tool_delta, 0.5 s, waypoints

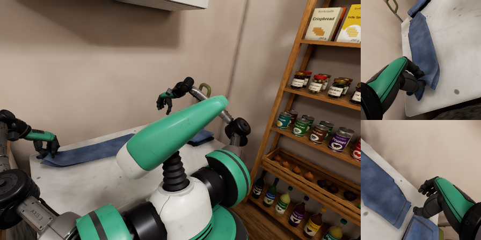R -62 388 913, -12 98 12, -75 -17 63, 46, tips 14 16 124, 21 77 126, 4 78 126, -12 78 122, -27 80 109. L -531 522 632, 1 100 0, -72 1 -69, 3, tips 14 -35 125, 22 -54 127, 4 -54 126, -13 -47 122, -28 -49 109. Base. Camera 1420, 3 44 90, 100 -8 0

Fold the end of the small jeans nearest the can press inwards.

R500500501500500500501t500500500i500500500m500500500r500500500l500500500 L507475465489500500497t502485495i499509497m500505498r500500500l500499500 B500500500
